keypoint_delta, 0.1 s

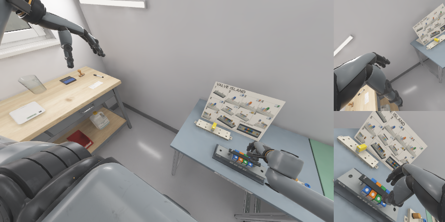R 441 588 228, 3 100 0, 48 -2 88, 39, tips 17 19 124, 26 74 125, 6 75 125, -13 40 66. L -295 168 420, 0 100 0, -51 0 -86, 96, tips 17 13 122, 29 -106 123, 6 -107 125, -18 -107 121. Base. Camera 720, 0 73 68, 100 0 0

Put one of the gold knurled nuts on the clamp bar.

R527496481504500493492500508t500500500i500500500m500500500r500500500 L500500500 B500500500
